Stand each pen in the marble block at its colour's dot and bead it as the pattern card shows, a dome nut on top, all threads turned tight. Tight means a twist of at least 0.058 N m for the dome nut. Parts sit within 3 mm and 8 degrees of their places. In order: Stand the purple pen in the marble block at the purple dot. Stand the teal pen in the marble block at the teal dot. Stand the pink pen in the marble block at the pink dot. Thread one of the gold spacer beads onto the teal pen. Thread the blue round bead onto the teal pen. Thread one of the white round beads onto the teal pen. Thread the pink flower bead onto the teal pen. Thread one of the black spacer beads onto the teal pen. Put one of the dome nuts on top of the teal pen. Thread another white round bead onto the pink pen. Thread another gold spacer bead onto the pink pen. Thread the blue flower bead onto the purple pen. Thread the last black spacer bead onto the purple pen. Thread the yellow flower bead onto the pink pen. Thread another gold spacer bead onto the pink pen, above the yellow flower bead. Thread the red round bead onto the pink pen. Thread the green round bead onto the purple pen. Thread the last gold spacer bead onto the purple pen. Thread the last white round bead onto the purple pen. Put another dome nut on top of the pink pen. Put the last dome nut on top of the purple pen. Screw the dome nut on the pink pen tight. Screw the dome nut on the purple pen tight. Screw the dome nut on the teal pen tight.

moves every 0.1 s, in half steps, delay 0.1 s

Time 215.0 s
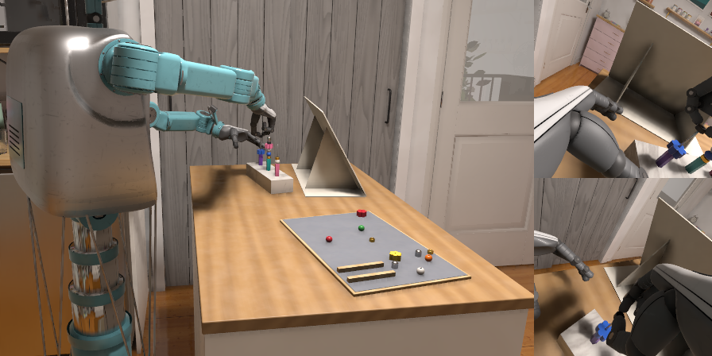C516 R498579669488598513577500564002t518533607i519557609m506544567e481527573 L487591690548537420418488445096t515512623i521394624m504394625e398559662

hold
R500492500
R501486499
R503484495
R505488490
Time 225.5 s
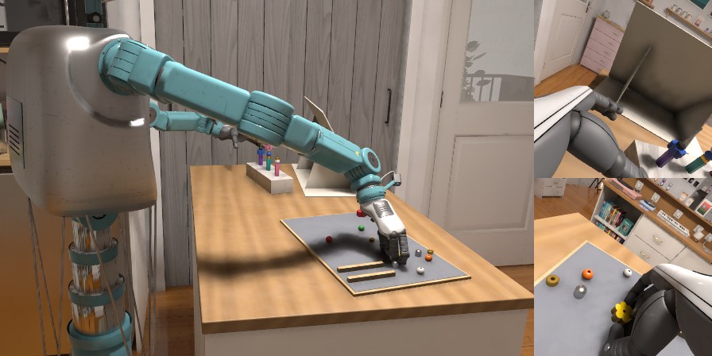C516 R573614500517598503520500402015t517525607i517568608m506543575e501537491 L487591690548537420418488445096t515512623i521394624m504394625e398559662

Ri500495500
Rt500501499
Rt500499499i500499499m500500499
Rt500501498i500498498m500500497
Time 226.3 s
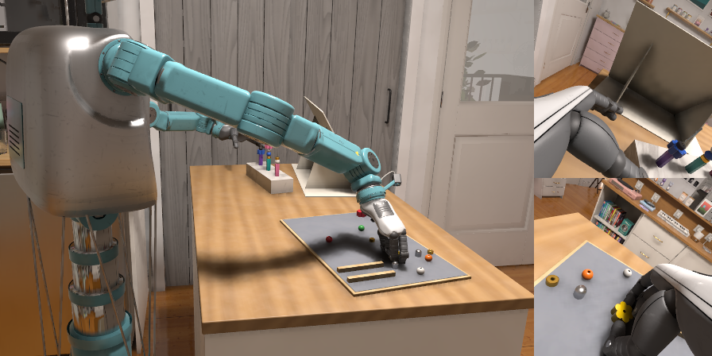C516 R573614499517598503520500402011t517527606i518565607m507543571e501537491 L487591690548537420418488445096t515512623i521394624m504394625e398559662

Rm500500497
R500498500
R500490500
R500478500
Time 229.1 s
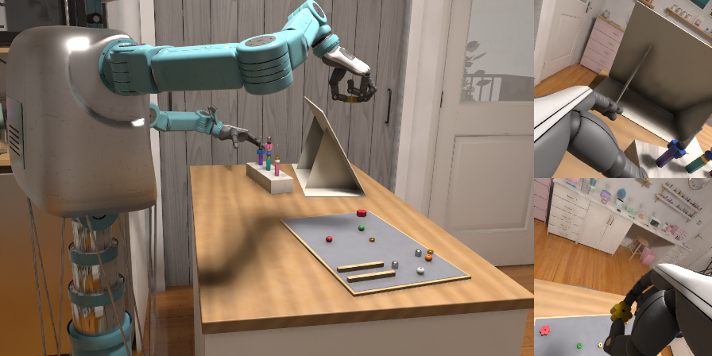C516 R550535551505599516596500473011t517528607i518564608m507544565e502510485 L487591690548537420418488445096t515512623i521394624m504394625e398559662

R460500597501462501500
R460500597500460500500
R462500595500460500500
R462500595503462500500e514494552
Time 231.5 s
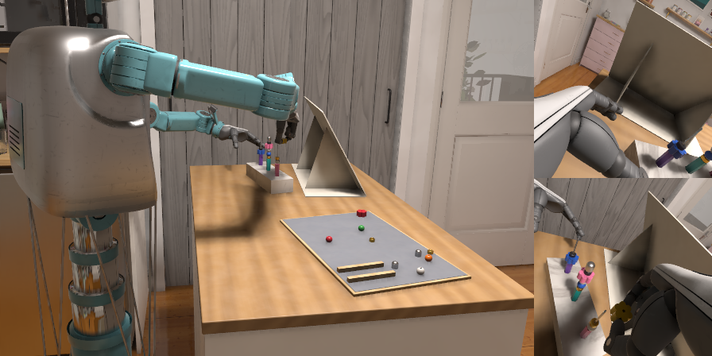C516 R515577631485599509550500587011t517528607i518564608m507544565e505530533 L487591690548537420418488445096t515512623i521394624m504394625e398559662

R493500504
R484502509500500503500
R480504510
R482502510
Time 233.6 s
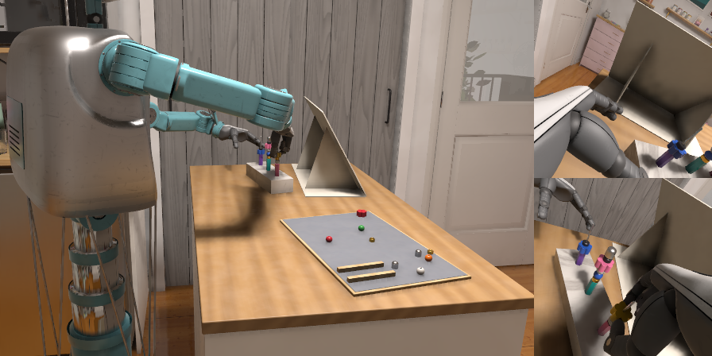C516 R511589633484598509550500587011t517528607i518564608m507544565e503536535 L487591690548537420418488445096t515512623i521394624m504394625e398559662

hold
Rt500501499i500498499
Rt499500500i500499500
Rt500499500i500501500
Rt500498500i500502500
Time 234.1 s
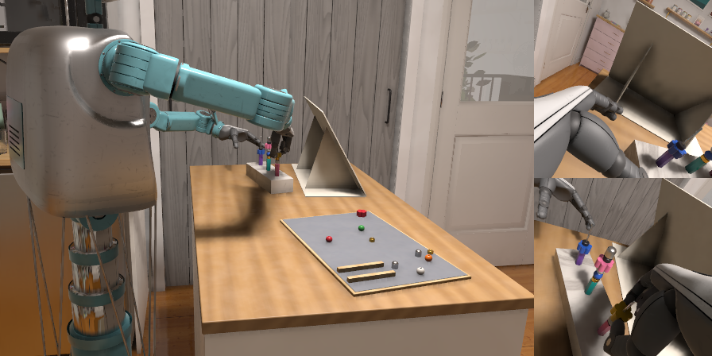C516 R511589633484598509550500587012t517528607i517565608m507544565e503536535 L487591690548537420418488445096t515512623i521394624m504394625e398559662

Rt500497500
Rt500496501i500503500
Rt499496500i499504500m500499503
Rm500500506
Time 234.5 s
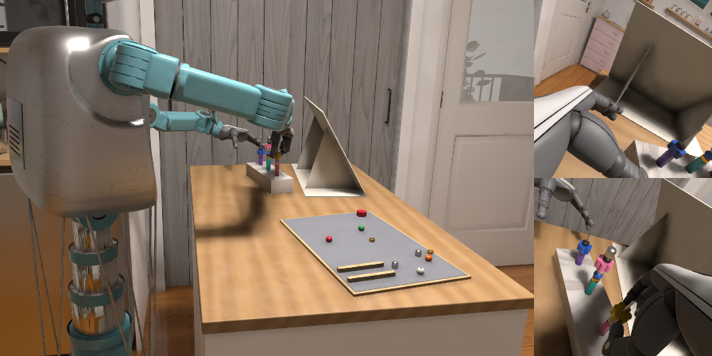C516 R511589633484598509550500587018t517524607i517569608m507544565e503536535 L487591690548537420418488445096t515512623i521394624m504394625e398559662

Rt500499499m500499507
Rm500500506
R500486500
R500458500
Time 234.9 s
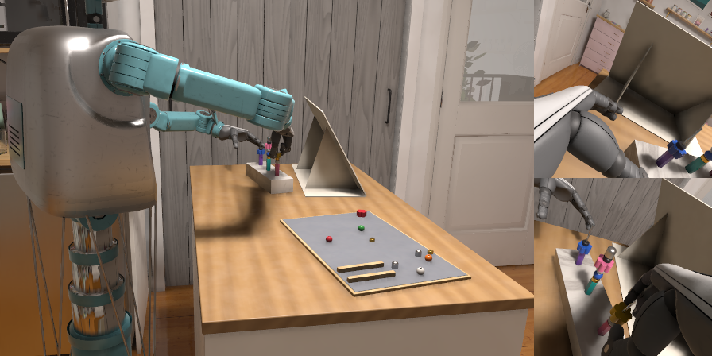C516 R511588633484598509550500587019t517522606i517571608m507543573e503536535 L487591690548537420418488445096t515512623i521394624m504394625e398559662

R500436500m500500501e510462499
R500428500
R501426499
R502424496499502501500
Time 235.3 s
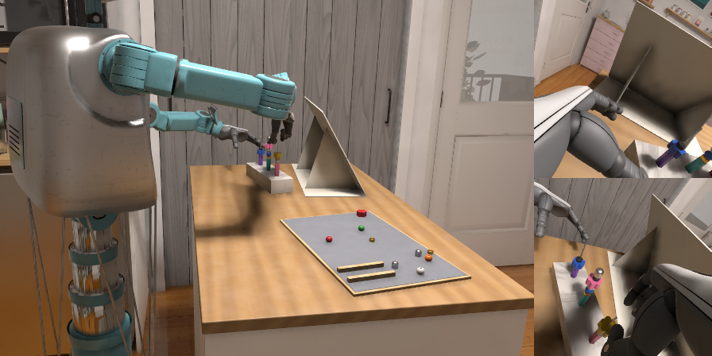C516 R511573633484598509550500587019t517522606i517571608m507543574e505528534 L487591690548537420418488445096t515512623i521394624m504394625e398559662

R505414490499510501500
R510406484500524500500
R513398478500534500500
R516396473500536500500e505438493
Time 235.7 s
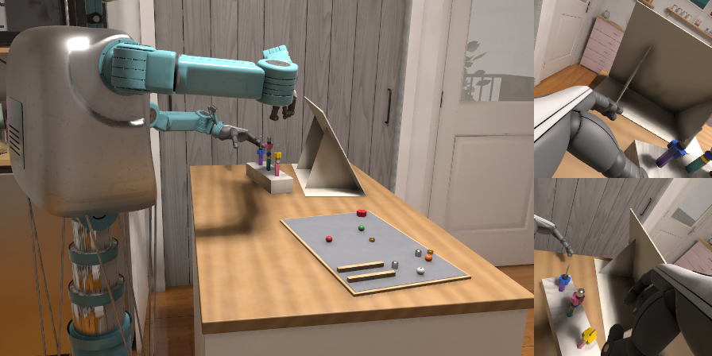C516 R513554630486598511563500578019t517522606i517571608m507543574e506519533 L487591690548537420418488445096t515512623i521394624m504394625e398559662

R521402466499536499500
R527418452497536500500
R539442436499532501500
R550470418500528500500
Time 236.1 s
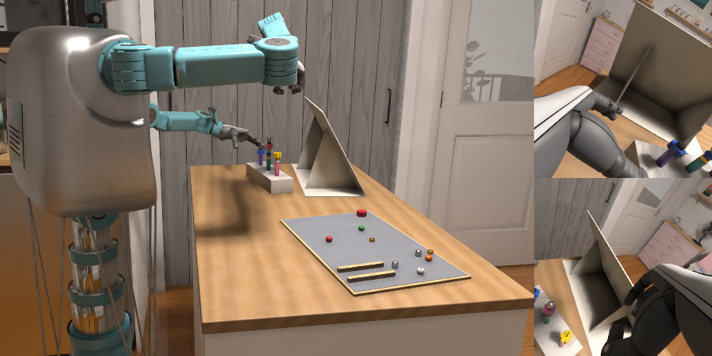C516 R520536620489598514581501559019t517522606i517571608m507543574e507509528 L487591690548537420418488445096t515512623i521394624m504394625e398559662

R557490407500526500500
R558498406500526500500e503498425
R558500406499524501500e499500426
R557500404499524501500e495500425
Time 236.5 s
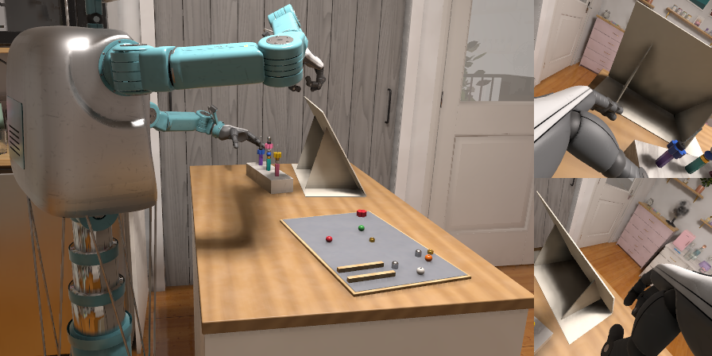C516 R532535600492598516590501543019t517522606i517571608m507543574e508509512 L487591690548537420418488445096t515512623i521394624m504394625e398559662

R557502404500524500500
R558502406499524499500
R557500407499524499500
R557500407499524501500
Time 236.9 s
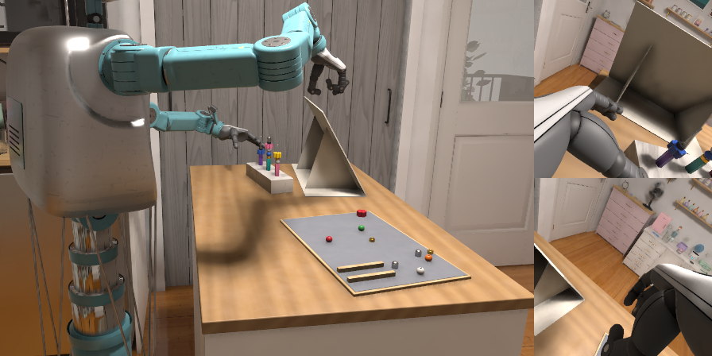C516 R545535580495598517597500526019t517522606i517571608m507543574e506510497 L487591690548537420418488445096t515512623i521394624m504394625e398559662

R557500404499524501500
R557500404500526500500
R558500406499526499500e483496456
R558500406499524499500
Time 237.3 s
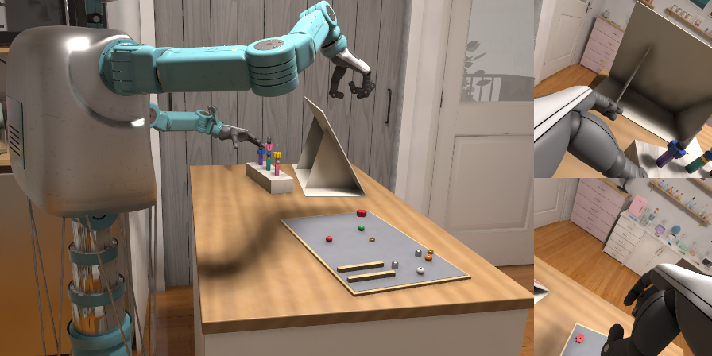C516 R557535560498598518600501508019t517522606i517571608m507543574e503511487 L487591690548537420418488445096t515512623i521394624m504394625e398559662

R558498406500524500500
R558500406500524500500
R558500406499524499500
R555500406499526499500
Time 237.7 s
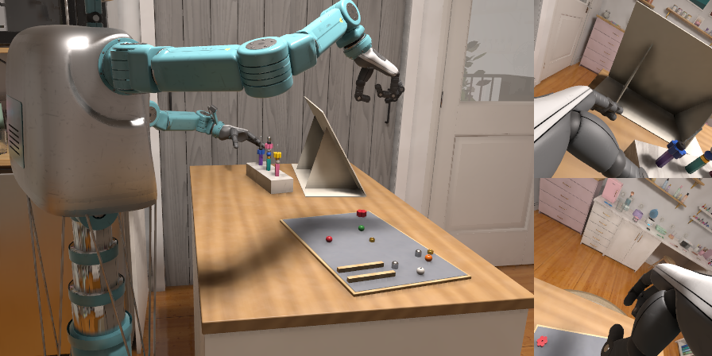C516 R570535540501598518599501490019t517522606i517571608m507543574e500511481 L487591690548537420418488445096t515512623i521394624m504394625e398558662

R557500407500526500500
R558500406500524500500
R555510408499524499500
R552526414499526499500e500496497
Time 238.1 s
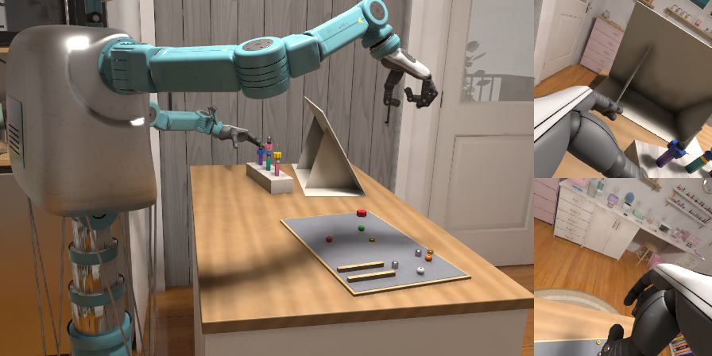C516 R583535520504598517596501472019t517522606i517571608m507543574e500511479 L487591690548537420418488445096t515512623i521394624m504394625e398558662

R541552432499522499500e500504497
R527582458499514499500
R516604475499508499500
R510610484500508500500
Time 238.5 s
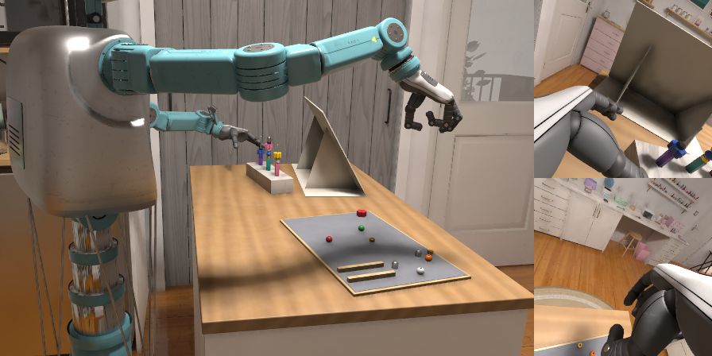C516 R590551509506599516592501461019t517522606i517571608m507543574e499515478 L487591690548537420418488445096t515512623i521394624m504394625e398559662

R508610488501508499500
R506610489501506499500
R506610489500506500500
R506610489500508500500
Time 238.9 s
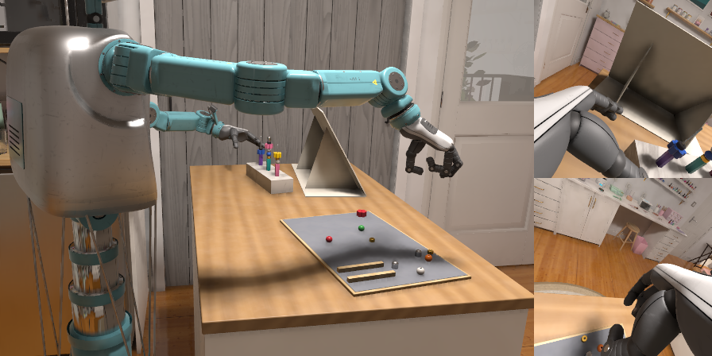C516 R591575507507598516590501456019t517522606i517571608m507543574e499522479 L487591690548537420418488445096t515512623i521394624m504394625e398559662

R506610489499508499500
R508610488499508499500
R506600489500506500500e511536536
R505586490500506500500e509532537
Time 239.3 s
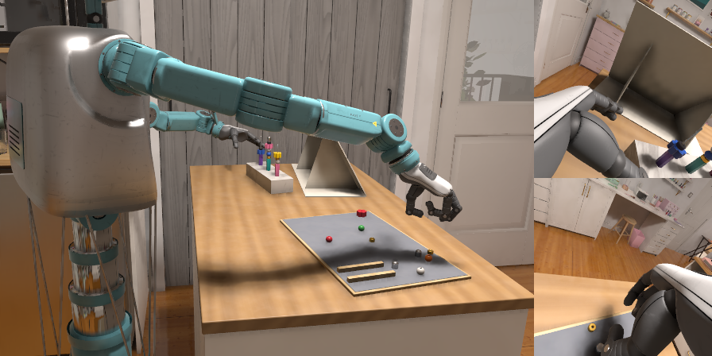C516 R593598504507599516587501452019t517522606i517571608m507543574e501530485 L487591690548537420418488445096t515512623i521394624m504394625e398559662

R505558493
R502528496
hold
hold
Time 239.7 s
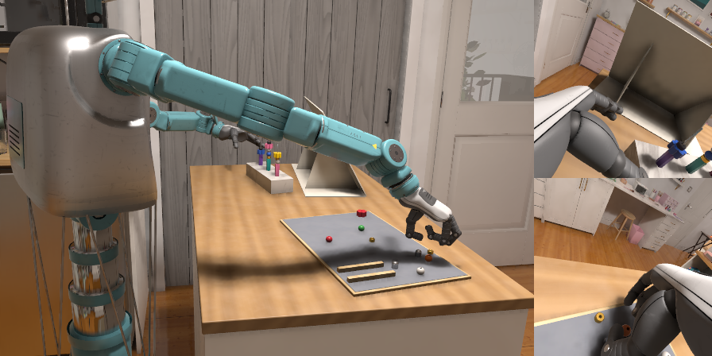C516 R593606503508598515587501450019t517522606i517571608m507543574e501534489 L487591690548537420418488445096t515512623i521394624m504394625e398559662

hold
R509512516t500505500i500495500
R514524528
R511528528499500499500
R506526513t500500499i500499499
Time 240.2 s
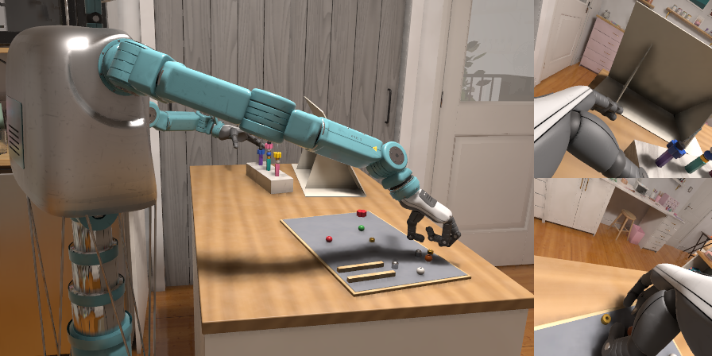C516 R595609507508598515587501450014t517526606i517567608m507543574e503537496 L487591690548537420418488445096t515512623i521394624m504394625e398559662

R503524503t500501499i500497498m500500497
R500520500t500501500i500500499m499500500
R500512500t500499500i500498500
R500504500t500500501i499501501m500500502
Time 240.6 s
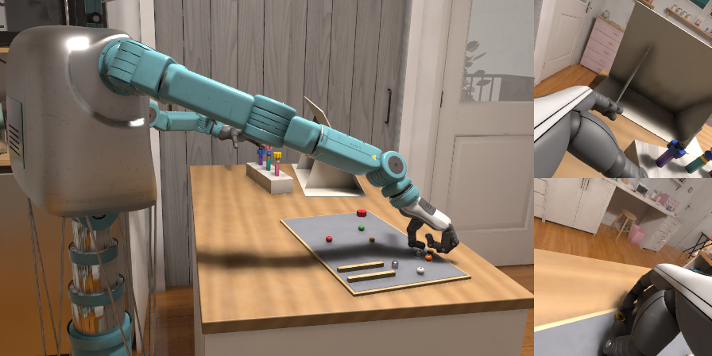C516 R595614508509599515587500450011t517528606i518565607m506543573e503540500 L487591690548537420418488445096t515512623i521394624m504394625e398559662

Ri500501501
hold
Rt500502500i500497500
Rt501505500i501495500
hold
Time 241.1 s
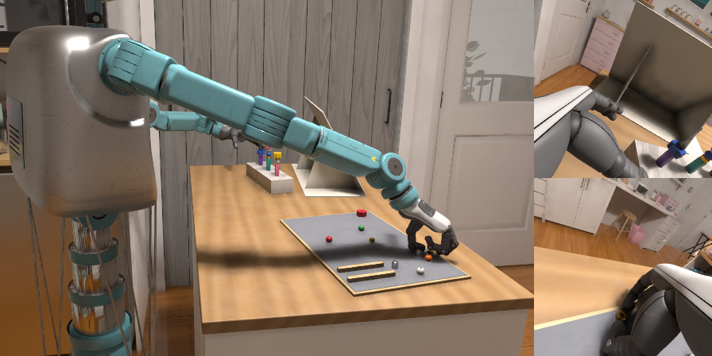C516 R595614508509599515587500450011t517528607i518565608m506543574e503540500 L487591690548537420418488445096t515512623i521394624m504394625e398559662

Ri500495500
Rt500502500i500495500
Rt500502500i500495500
Rt500502500i501495500
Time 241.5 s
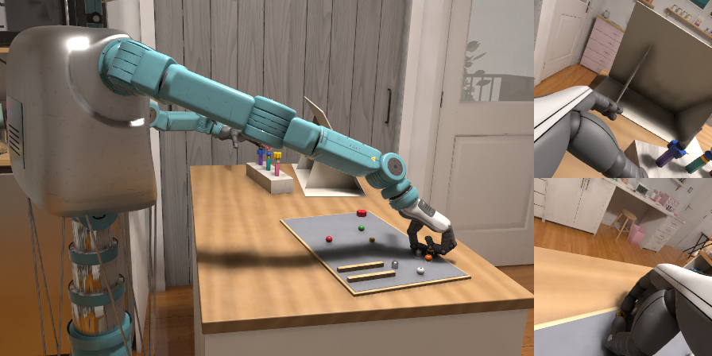C516 R595614508509599515587500450003t518533607i518559608m506543574e503540500 L487591690548537420418488445096t515512623i521394624m504394625e398559662

Rt500499499i500499499
Rt500501498i500498498m500500499
Rt500502498i500497498m500500497
Rt500503499
